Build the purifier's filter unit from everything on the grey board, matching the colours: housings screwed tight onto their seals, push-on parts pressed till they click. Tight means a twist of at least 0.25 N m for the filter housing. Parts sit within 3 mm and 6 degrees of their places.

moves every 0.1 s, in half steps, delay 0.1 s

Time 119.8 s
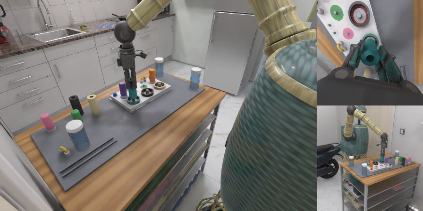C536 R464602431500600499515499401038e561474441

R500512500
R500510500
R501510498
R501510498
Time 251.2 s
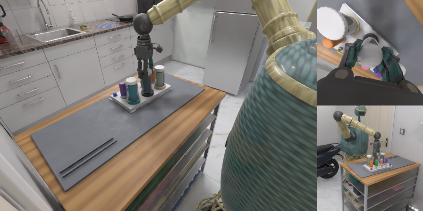C536 R481598449500600500464500407054e589491468

R501500498
R501502498
R501506498
R500510500
R500510500
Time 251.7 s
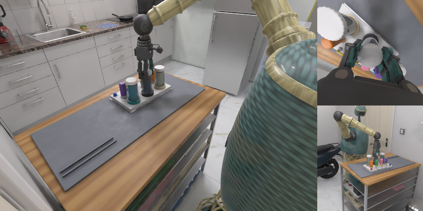C536 R481599449500600500464500407054e589492468

R500508500
R500498500
hold
hold
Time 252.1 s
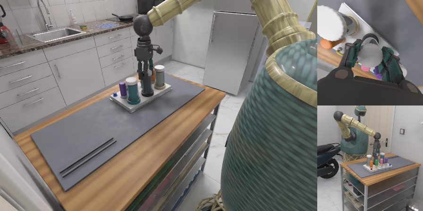C536 R481600449500600500464500407054e589492468

hold
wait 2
R501498498500540500500
R501498498500580500500e486466470
R501500498500596500500
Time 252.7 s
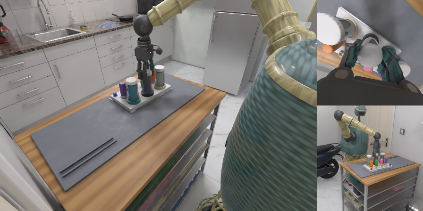C536 R481600449500600500446500416054e588490466

R501500498500596500500e482458460
R499498497500596500500
R499498497500596500500e478456451
R499498497500598500500
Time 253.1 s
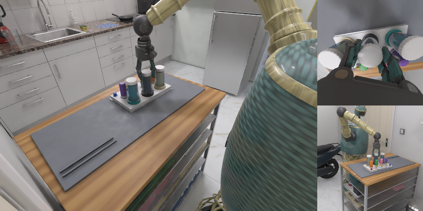C536 R481600449500600500404500473054e584481458

R499498497499598502500e473454443
R499498497500596500500
R499498497500594500500e467458436
R499498497500596500500
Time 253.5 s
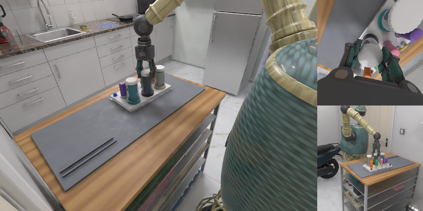C536 R481600449500600499410500544054e578471446

R498498499500598500500e460462428
R496498498501596498500e458466429
R496498498501590498500
R496498498501556498500e472484454
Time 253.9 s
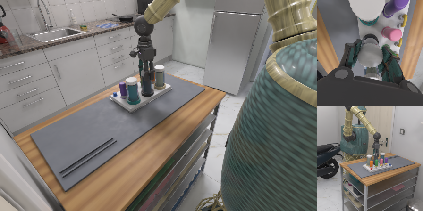C536 R481600449499600499462500593054e571463431

R496498498501520498500
hold
hold
hold
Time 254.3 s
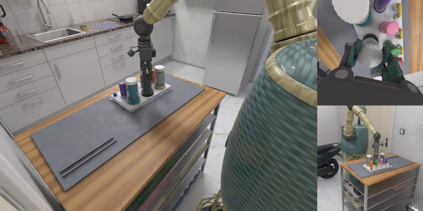C536 R481600449500600500479500598054e567461425

R498498499500498500512
R498498499500494500500
R498500499500484500500
R501502498500450500500e521514538
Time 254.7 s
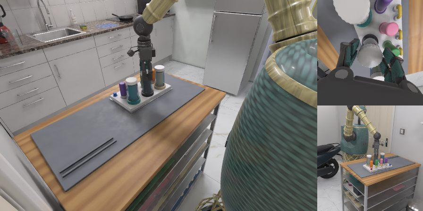C536 R481600449500600500476500597066e567461426

R501500498500414500500e538526566
R502500501500398500500
R499500502500396500500e542540575
R498500499500398500500e541546575
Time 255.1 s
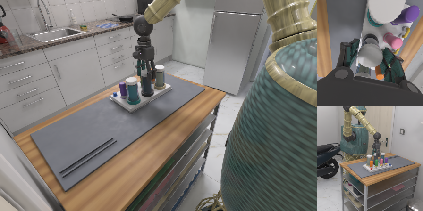C536 R481600449500600500430500571066e574466437

R500500500500396500500e538548571
R500500500500396500500e532548566
R501500498500396500500e529550562
R501500498502396501500
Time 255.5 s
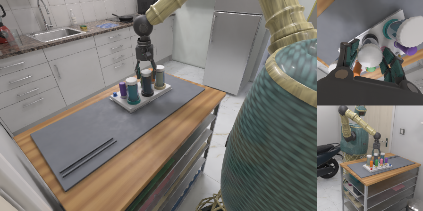C536 R481600449500600500400500490066e582476452

R501502498500396500500e524550550
R498500499500396500500e521554551
R499500502500398500500
R500500500500398500500e514544539
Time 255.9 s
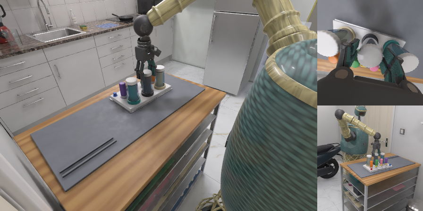C536 R481600449500600500437500422066e587487464

R499500497500396500500e514548539
R499500497500396500500
R501502498500396500500e511542528
R501500498502396501500
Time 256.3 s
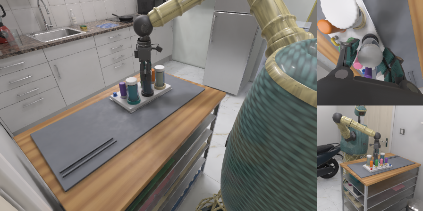C536 R481600449500600500511500401066e590496471

R501500498502398501500e510538525
R498500499500398500500
R498502499500396500500e504538522
R500500500500394500500
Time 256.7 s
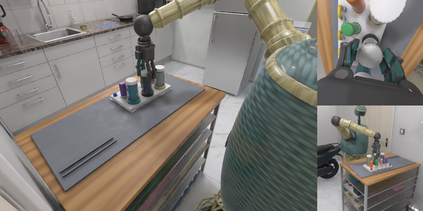C536 R481600449500600500577500437066e592504477

R500498500500394500500e504534518
R501498498500396500500
R499500497502396501500e503530515
R500502500502396501500
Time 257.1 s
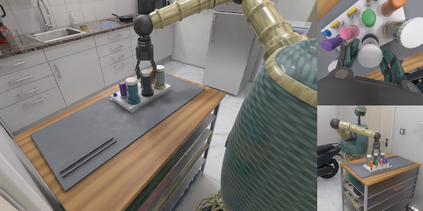C536 R481600449500600500599500511066e593512481

R500500500500396500500e503528513
R501500498500394500500
R499500497500396500500e501528512
R499500497500396500500
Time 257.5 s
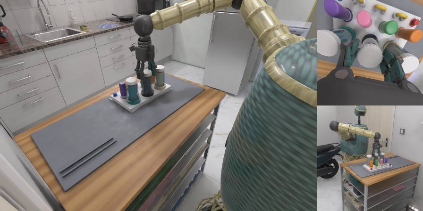C536 R481600449499600500562501579066e594517483

R500500500500404500481
R500500500502444501500
R500498500502492501500e499506502
R500498500500546500500e499496497
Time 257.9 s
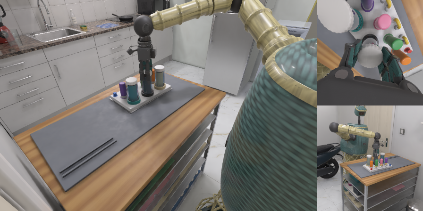C536 R481600449499600499513501599054e594521485

R500498500500586500500
R498498499500602500492e496476489
R498498499500606500500
R500498500500606500500e496476489
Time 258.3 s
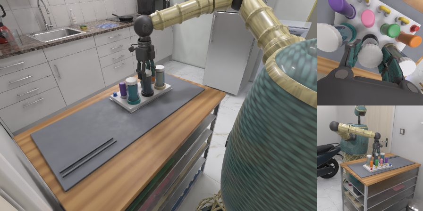C536 R481600449499600500560501580054e594518484

R500498500500604500500
R500498500500606500500e497474487
R500498500500604500500
R500498500500604500500e496472487
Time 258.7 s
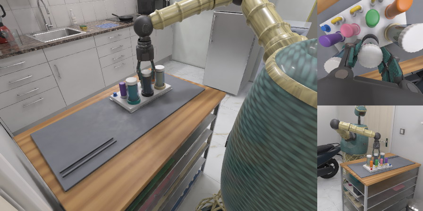C536 R481600449500600500600500502054e593513481

R500498500500604500500
R500498500499604502500
R500498500499604502500e498468481
R500498500500604500500
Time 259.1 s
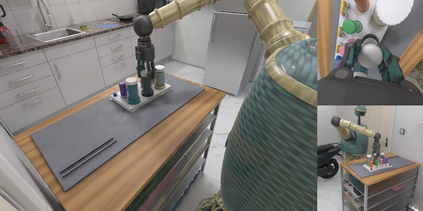C536 R481600449500600500572500430054e592506477

R500498500500604500500e493466478
R500498500500604500500
R500498500500604500500e489462472
R500498500500606500500
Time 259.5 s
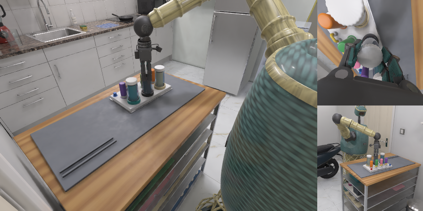C536 R481600449500600500502500400054e591498473

R500498500498606499500e487458469
R500498500498604499500
R500498500500602500500e485456463
R500498500499604502500
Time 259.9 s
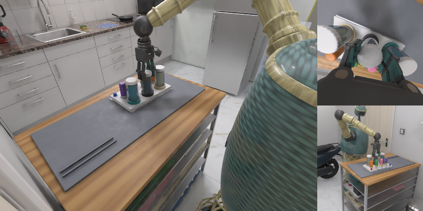C536 R481601449500600500430500428054e587489465

R500498500499606502500e482452452
R500498500499604502500
R500498500500604500500e474452444
R498498499500604500500
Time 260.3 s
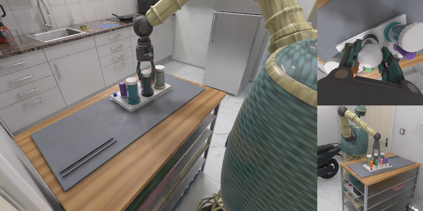C536 R481601449500600499400500499054e583478455

R498498499502604501500e468452434
R501498498503604499500
R500498500501604498500e460456424
R500498500501604498500e458460425
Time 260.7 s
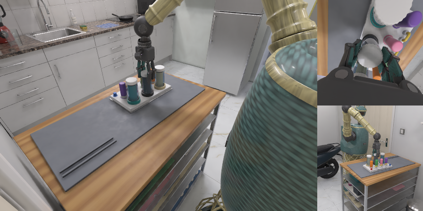C536 R481601449500600499423500564054e576469442

R498498499501596498500
R498498499501560498500
hold
hold
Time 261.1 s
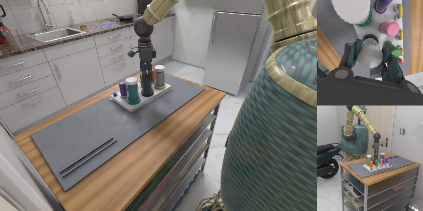C536 R481601449499600499479500598054e568462428

hold
R498498499500496500512
R498498499500484500500e511506514
R501498498501448498500e524518541
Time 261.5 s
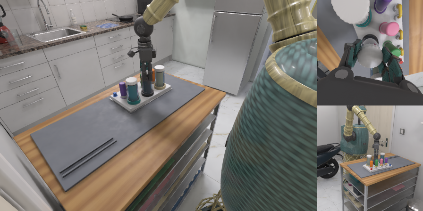C536 R481601449499600499477500597062e568462428

R503500499501414498500
R500500500500398500500e541538575
R500500500500396500500e541544577
R500500500500396500500
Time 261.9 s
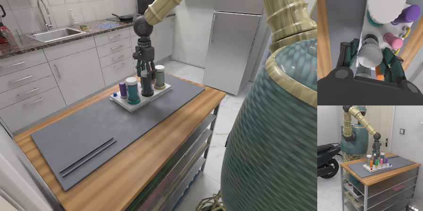C536 R481601449500600500423500564066e574467439

R500500500500396500500e534548569
R498502499500396500500
R500500500500396500500e530552560
R501500498500398500500
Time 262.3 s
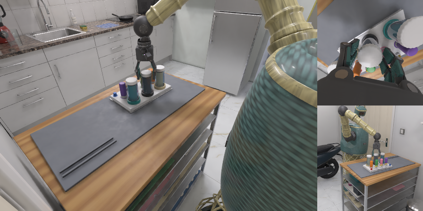C536 R481601449500600500400500490066e582477454

R501500498500396500500e524550550
R499500497500396500500
R498500499500396500500e517548542
R498500499500396500500
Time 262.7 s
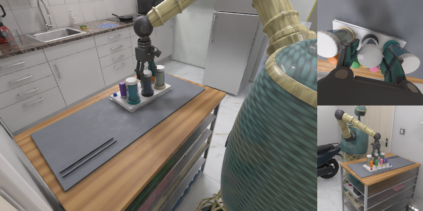C536 R481601449500600500437500423066e587488465

R500502500500396500500e513546536
R500500500502398501500
R501500498502396501500e512542529
R499500497500394500500
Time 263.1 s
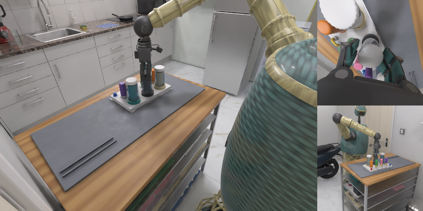C536 R481601449500600500510500400066e590497472

R500500500500396500500e508540524
R500500500500396500500
R501500498500398500500e505536521
R499500497500398500500
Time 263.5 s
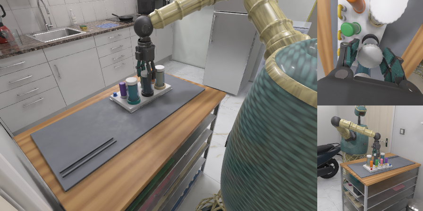C536 R481601449500600500578500437066e592506477

R498500499500396500500e503532517
R500500500502394501500
R501500498502394501500e504528513
R501498498500398500500
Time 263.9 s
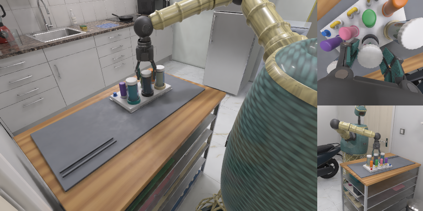C536 R481601449499600500599501512066e593512481

R498500499500398500500e503530513
R498500499500396500500
R501502498501394498500e501526512
R501498498502396501500
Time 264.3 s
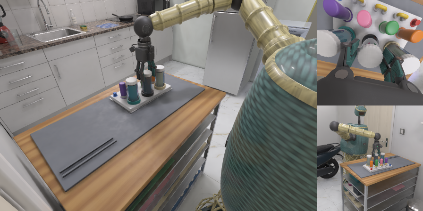C536 R481601449500600499562501578066e594518484

R499500497500404500481e502522510
R500500500500444500500
R500500500500494500500
R500500500500546500500
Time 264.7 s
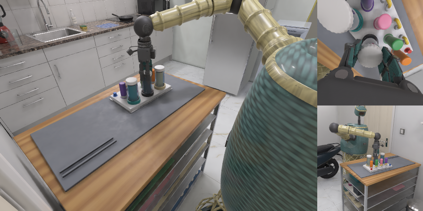C536 R481601449500600500513500599054e594522486

R500500500500586500500e497484492
R498500499500602500500
R500500500500606500490e498478490
R500500500500606500500
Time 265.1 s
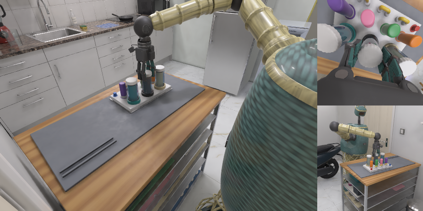C536 R481601449500600500568500573054e594519484

R500500500500604500500e498476490
R500500500500604500500
R500500500499604502500e497474487
R500500500499604502500
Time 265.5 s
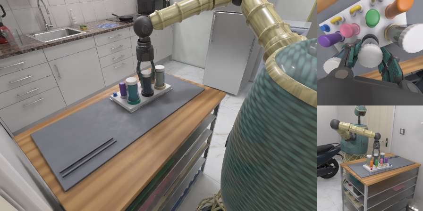C536 R481601449500600500600500503054e593513481

R500500500499604502500e498472486
R500500500500604500500
R500500500500604500500e495472484
R500500500500604500500
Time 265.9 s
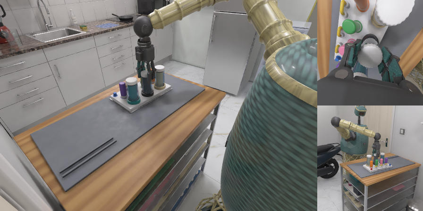C536 R481601449500600500572500431054e592507478

R500500500500604500500e493466478
R500500500500606500500
R500500500500604500500e490462475
R500500500500604500500
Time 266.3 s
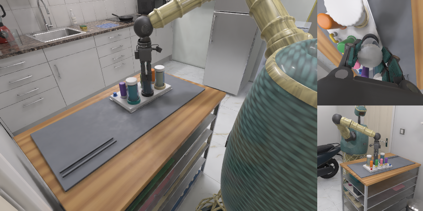C536 R481601449500600500501500400054e591499473

R500500500500604500500e487460469
R500500500500606500500
R500500500500604500500e482458464
R498500499498604499500
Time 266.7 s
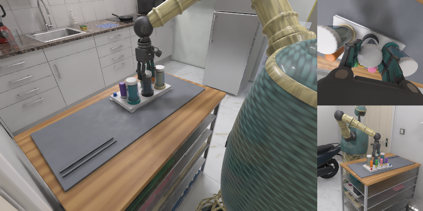C536 R481601449500600500430500429054e588490466

R500500500498604499500e480454456
R500500500500604500500e480454452
R500500500500604500500
R500500500500604500500e470450440
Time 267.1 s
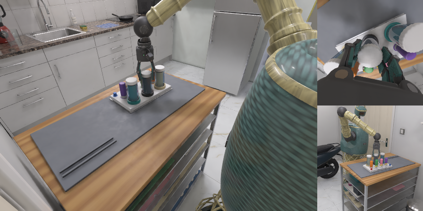C536 R481601449500600499400500500054e583480457

R498500499500604500500e468452439
R498500499501604498500e465454433
R498500499501606498500
R501500498501604498500e458458425
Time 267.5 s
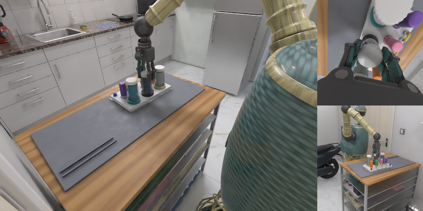C536 R481601449499600499430500571054e577470444

R500500500501596498500
R500500500501558498500
R498500499501522498500
hold
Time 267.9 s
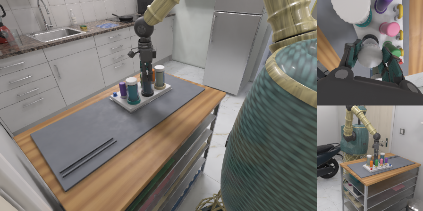C536 R481601449499600500478500598054e569463430

hold
R500500500501494498512
R500500500501484498500e497498496
R498500499500456500500e504504509
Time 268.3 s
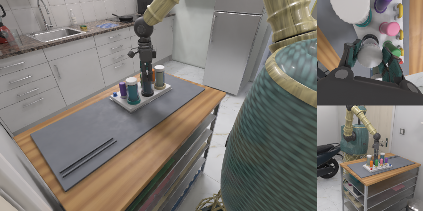C536 R481601449500600500476500597063e569463430

R499498497500426500500
R503500499501408498500e535530563
R502500501500398500500
R500500500500398500500e539544574
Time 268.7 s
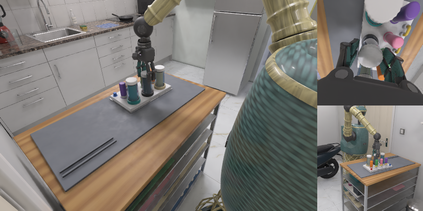C536 R481601449500600500427500568066e573466437

R498500499500398500500
R498500499500396500500e533548568
R500500500500396500500e531550563
R500502500500396500500e527550557
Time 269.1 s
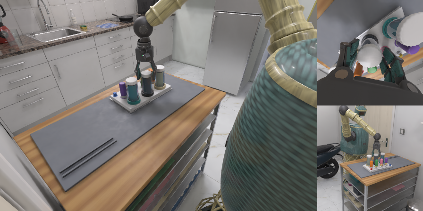C536 R481601449500600500400500497066e581476452

R501500498500396500500e525550553
R499500497500396500500e522550549
R499500497502396501500
R500502500502398501500e516546539
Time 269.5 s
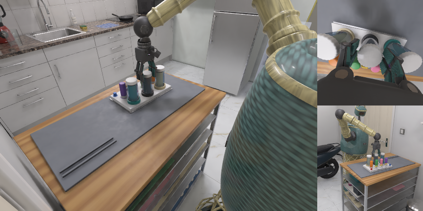C536 R481601449500600500432500426066e586487464

R500500500500396500500
R500500500500396500500e512546533
R501500498500398500500
R501500498500398500500e509542527
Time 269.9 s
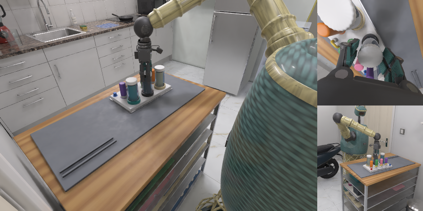C536 R481601449500600500504500400066e590496471

R498500499500396500500
R498500499500396500500e506538523
R498500499502394501500
R501500498502396501500e506534519
